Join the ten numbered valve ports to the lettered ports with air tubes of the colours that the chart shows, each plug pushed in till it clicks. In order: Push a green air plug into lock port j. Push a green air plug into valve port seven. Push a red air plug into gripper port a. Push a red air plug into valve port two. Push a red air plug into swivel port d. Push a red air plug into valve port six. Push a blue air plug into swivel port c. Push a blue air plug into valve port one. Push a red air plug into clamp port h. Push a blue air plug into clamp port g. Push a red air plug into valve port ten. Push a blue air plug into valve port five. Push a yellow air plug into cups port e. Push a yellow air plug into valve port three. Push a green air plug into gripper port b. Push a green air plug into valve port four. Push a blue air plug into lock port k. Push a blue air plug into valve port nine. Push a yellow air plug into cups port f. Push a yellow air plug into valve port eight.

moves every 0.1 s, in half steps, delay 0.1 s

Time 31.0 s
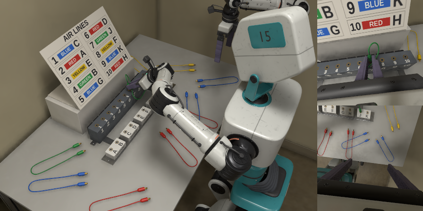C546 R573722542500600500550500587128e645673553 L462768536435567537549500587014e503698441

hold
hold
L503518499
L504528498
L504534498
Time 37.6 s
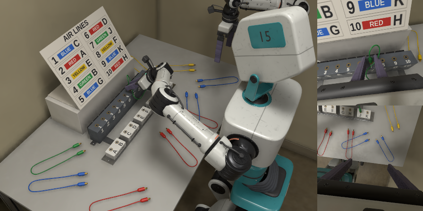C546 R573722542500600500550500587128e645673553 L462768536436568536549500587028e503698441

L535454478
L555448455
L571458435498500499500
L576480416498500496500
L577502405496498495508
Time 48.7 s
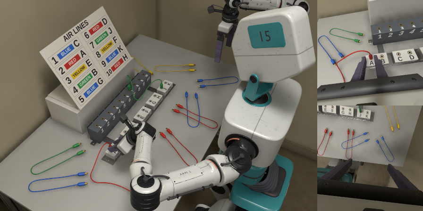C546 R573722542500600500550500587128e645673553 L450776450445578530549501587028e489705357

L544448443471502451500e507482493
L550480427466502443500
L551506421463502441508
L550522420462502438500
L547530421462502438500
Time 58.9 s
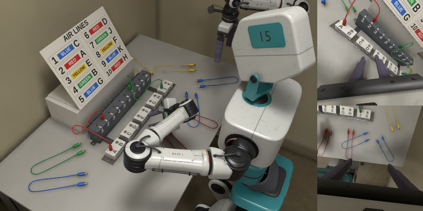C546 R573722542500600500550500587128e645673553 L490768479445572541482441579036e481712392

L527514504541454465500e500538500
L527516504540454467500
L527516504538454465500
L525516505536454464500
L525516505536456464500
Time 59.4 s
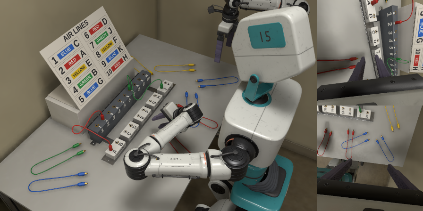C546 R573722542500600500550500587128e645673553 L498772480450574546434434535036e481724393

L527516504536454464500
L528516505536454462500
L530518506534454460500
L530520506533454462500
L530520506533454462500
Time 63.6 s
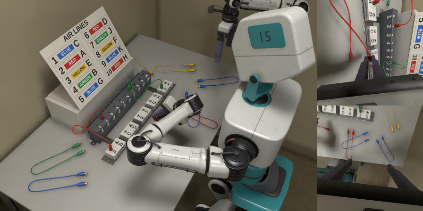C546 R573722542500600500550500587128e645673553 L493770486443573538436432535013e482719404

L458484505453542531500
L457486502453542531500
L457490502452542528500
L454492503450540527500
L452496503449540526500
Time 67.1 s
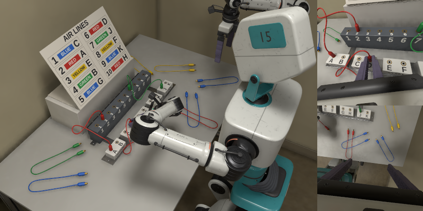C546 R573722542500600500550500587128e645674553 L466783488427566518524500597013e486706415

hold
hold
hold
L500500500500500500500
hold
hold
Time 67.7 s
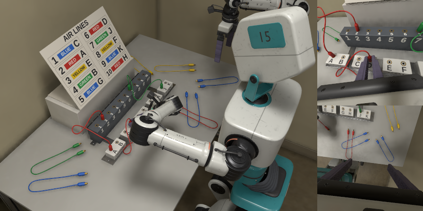C546 R573722542500600500550500587128e645673553 L466783488428567518525500597013e486706414

hold
L500500500500500500514
hold
hold
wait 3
L503498499
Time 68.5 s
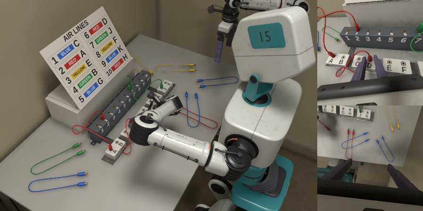C546 R573722542500600500550500587128e645673553 L466783488428567518525500597027e486706414

L517478497
L533452494501500498500
L546434493502500489500
L556432492503498478500
L555460494508492460500
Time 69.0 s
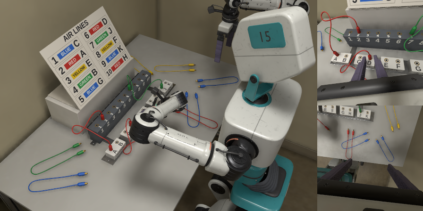C546 R573722542500600500550500587128e645673553 L473774487431569519525498597027e486700413

L547494498515488442509
L536514500518484435500
L533520501516482434500
L530522501512480433500
L529522500507480432500
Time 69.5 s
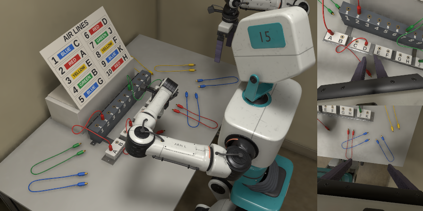C546 R573722542500600500550500587128e645673553 L485771486470593523507478597027e483703399

L530524499502480433500
L529524496499480434500
L531522494496480435500
L530522491492482437500
L527522492490486447500
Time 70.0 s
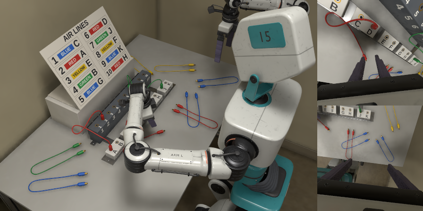C546 R573722542500600500550500587128e645673553 L493777486526594524474483595036e481716395

L524520492490488457500
L518512495494494474500
L507506497
hold
hold
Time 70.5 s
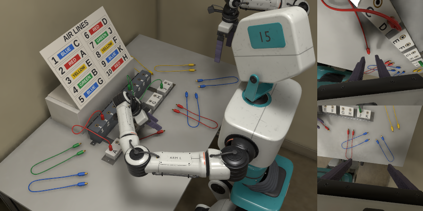C546 R573722542500600500550500587128e645673553 L498781484554582521463500593036e482725397

L506518499500498500487
L512538501
L512548501
L509546501
L506538499
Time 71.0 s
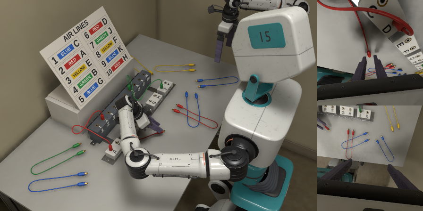C546 R573722542500600500550500587128e645673553 L500788484553582521463500593023e482728397

L502526501
L500514500
hold
L500506500499500502477
hold
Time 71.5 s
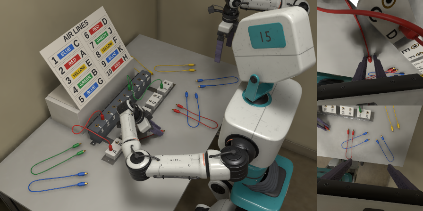C546 R573722542500600500550500587128e645673553 L501793484553582522463500593023e482731397

hold
hold
hold
hold
hold
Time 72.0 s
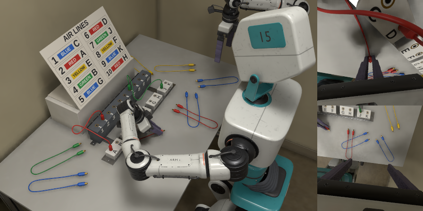C546 R573722542500600500550500587128e645673553 L501793484553582521463500593013e482731397

hold
L500476500502502504500
L498444503507504512500e493464488
L488414511516510530500e492440480
L480402518523516545500e494430474
L472404527523520555500
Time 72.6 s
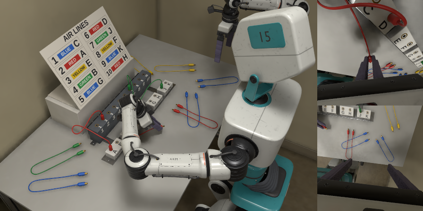C546 R573722542500600500550500587128e645673553 L500783485544586525467490594013e481724394

L464418536523520559500
L455434544519522561500
L449450550515522563500
L443466555509522564500
L438476559505520567500
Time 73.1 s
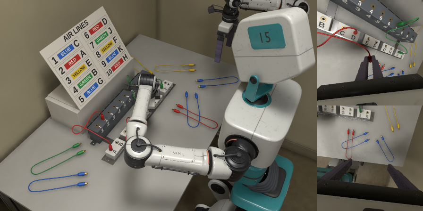C546 R573722542500600500550500587128e645674553 L489762495499592538501462592013e482707395

L437486561501518566500
L436492563497518568500
L431494566493516568500
L427496569491514566500
L425506570489512563500
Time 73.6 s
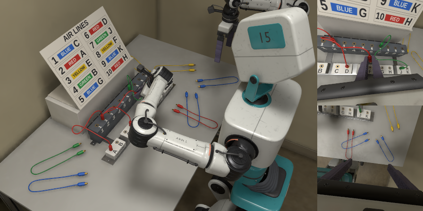C546 R573722542500600500550500587128e645674553 L472758513452577542539476589013e486700412

L431518566487508554500
L452534545492504533500
L479544520
L492532504
hold
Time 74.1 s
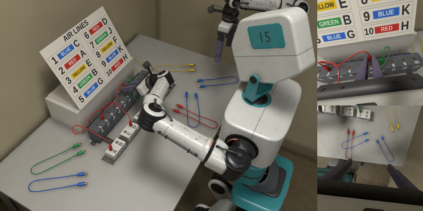C546 R573722543500600500550500587128e645674553 L457764527429557541550500587013e492705428

hold
hold
hold
L499510497
L499520494
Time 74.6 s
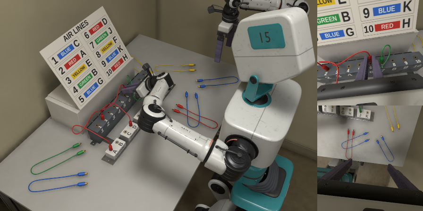C546 R573722542500600500550500587128e645674553 L457766527429557541549500587013e492706428

L498522496
L498516499
L501512498
hold
hold
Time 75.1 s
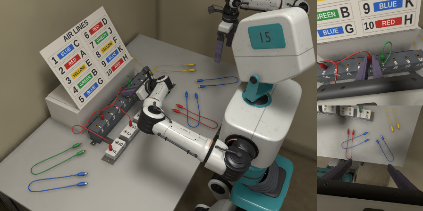C546 R573722542500600500550500587128e645674553 L457769526429557541550499587013e492708428

hold
L501514498
L501524498
L501532498
L501536498
L501530498
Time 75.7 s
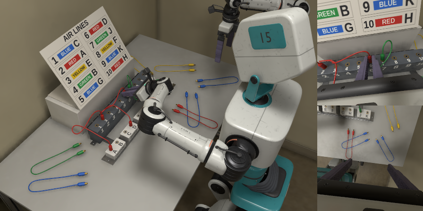C546 R573722542500600500550500587128e645674553 L457771526428556541549499587013e492709429

L501526498
L501512498
L501498498
L501494498
hold
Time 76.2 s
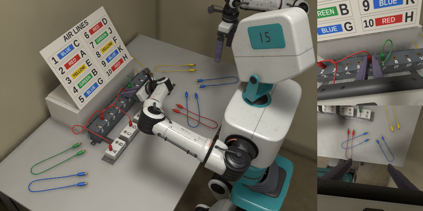C546 R573722543500600500550500587128e645674553 L457771526428557541550500587013e492709428

hold
hold
L500498500
hold
hold
hold
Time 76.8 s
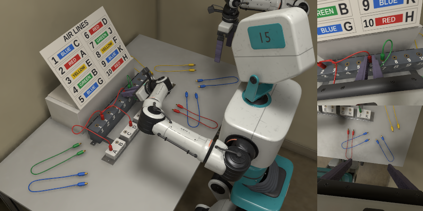C546 R573722542500600500550500587128e645674553 L457771526429557541549500587013e492709429

L501500498500500500514
hold
hold
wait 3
L500498500
L516482491
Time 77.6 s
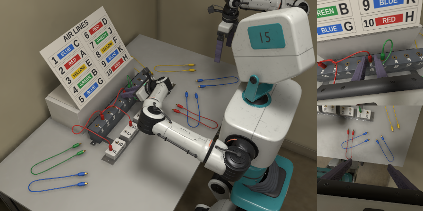C546 R573722542500600500550500587128e645674553 L457771526429557541549500587027e492709428

L536462479498500499500
L556454456496500495500
L571462435493498488500
L577482419492498487500
L575502408492500487509
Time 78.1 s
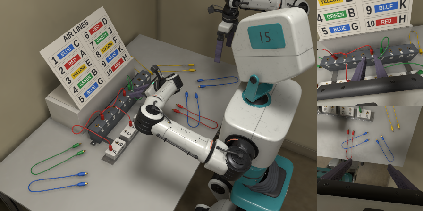C546 R573722542500600500550500587128e645674553 L470761515432562539549500587027e490701422

L570514400492498487500
L565520397492496487500
L544522390493492488500
L518522381495486489500
L487524380497482491500
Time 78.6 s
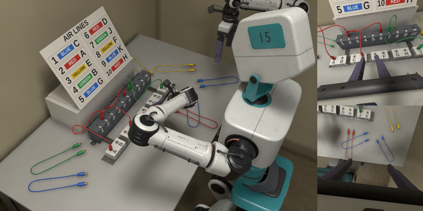C546 R573722543500600500550501587128e645674553 L486765487438571533547499588036e486697408

L462522385498480492500
L448520387498480492500
L445518390497478491500
L445520390496476492500
L445518390497476493500
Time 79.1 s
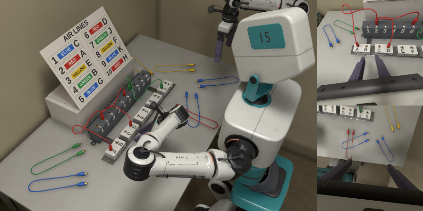C546 R573722542500600500550501587128e645674553 L474771456439576521529497596036e484700379

L445518390497476493500e531520395
L441518392497476493500e538518402
L431516399498476496500e539518418
L420512412498476496500
L405508430498478496500
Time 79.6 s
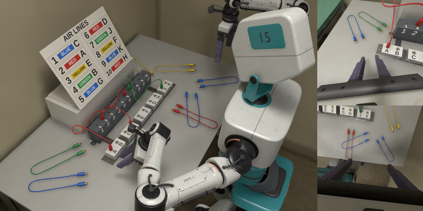C546 R573722542500600500550501587128e645674553 L457775427440580506508498600036e492706351

L390506452498478496500
L384510467497480498500
L389516475498482499500
L405522479498486499500
L427524486499490502500
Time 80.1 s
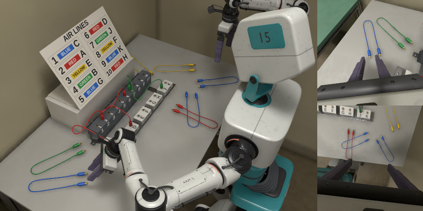C546 R573722542500600500550500587128e645674553 L428779416443582494489500599036e493708350

L457516495
L484504502
L499500502500500500500
hold
hold
L494518501500500500487e496496509
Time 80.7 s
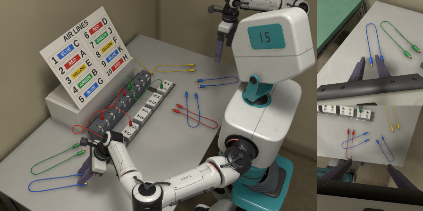C546 R573722542500600500550500587128e645674553 L420781414443582492485500599036e490709354

L490538500500498500500e492502516
L489546502e492516512
L492546502e492518512
L497538501
L500526500
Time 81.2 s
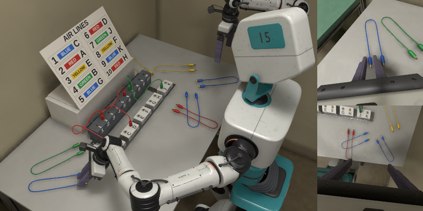C546 R573722542500600500550500587128e645674553 L418791414444582491484500599023e488711357

L500512500
hold
L500506500500500500500
L500506500500500500477
hold
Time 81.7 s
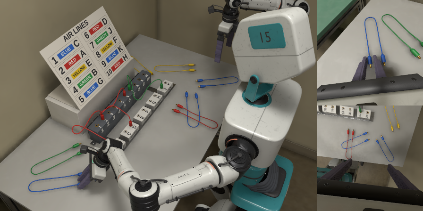C546 R573722542500600500550500587128e645674553 L418793414443582491484500599023e488713358

hold
hold
hold
hold
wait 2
L510484492
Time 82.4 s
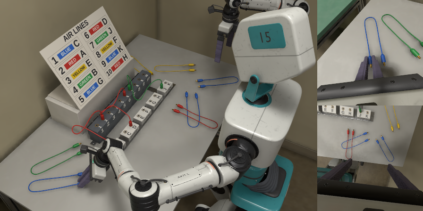C546 R573722542500600500550500587128e645674553 L418793415443582491484500599013e488713358

L527464485500498500500
L557460469500496500500
L587478458
L605492467500496500500
L613498487500494500500
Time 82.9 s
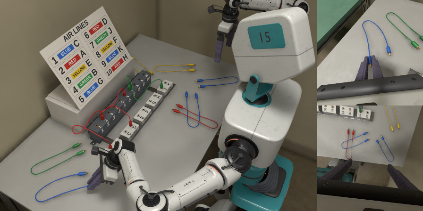C546 R573722542500600500550500587128e645674553 L433787407443582490483500598013e494712347

L612498521498492499500e494494508
L607500546499492497500e471484543
L605500559498494499500
L604502564498494499500
L604502564499494497500
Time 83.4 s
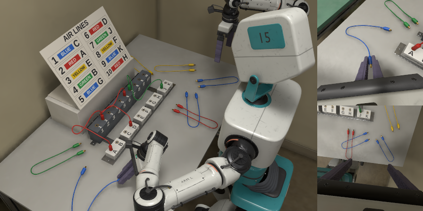C546 R573722542500600500550500587128e645674553 L462786416443581487477500597013e492710351

L603502565499494497500
L601500564500494500500e465500636
L601502564500494500500e478478650
L596508561e498460656
L587516554499496497500e516458647
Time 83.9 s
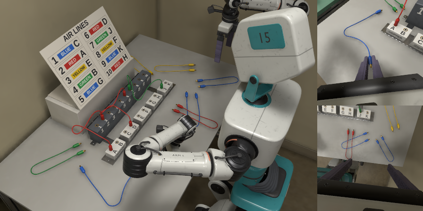C546 R573722542500600500550500587128e645674553 L490787434444581484472500596013e482708386

L558530535e519486603
L529538518501498498500
L510528507
hold
hold
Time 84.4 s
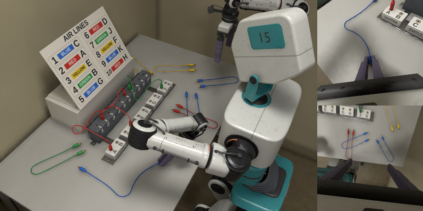C546 R573722542500600500550500587128e645674553 L501793440445582483470500595013e485706410

hold
L500500500500500500514
hold
hold
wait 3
L502496501
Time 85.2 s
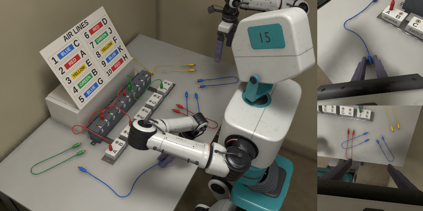C546 R573722542500600500550500587128e645674553 L501793440445582483470500595027e484706410

L509474504e505476506
L518452505502500494500e511444495
L517458504509500470500e497446423
L511474502517500446500e485486352
L504484501520500436500e485526323
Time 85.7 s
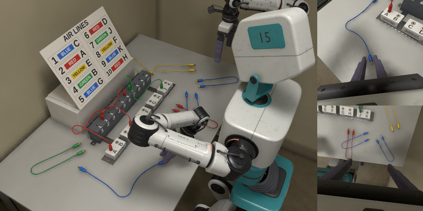C546 R573722543500600500550501587128e645674553 L504786441453587485470500595027e485698404

L500486500522500433509
L497486501522500433500
L496490499521500434500
L492494497522500435500
L488496497523500434500
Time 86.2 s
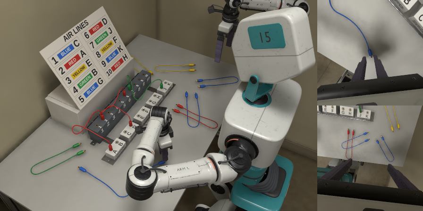C546 R573722542500600500550500587128e645674553 L504782441514599504470501595035e486707365

L486498495522500435500
L486502495521500437500
L491502496517500446500
L492502497513502460500
L494500498507502478500
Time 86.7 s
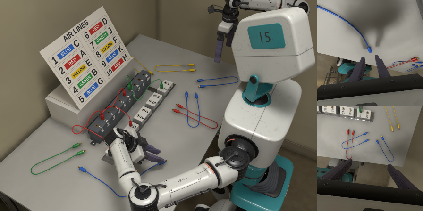C546 R573722542500600500550500587128e645674553 L501782440566572521469500595036e487720359

hold
hold
hold
L507518505500490500487
L514536507500482500500
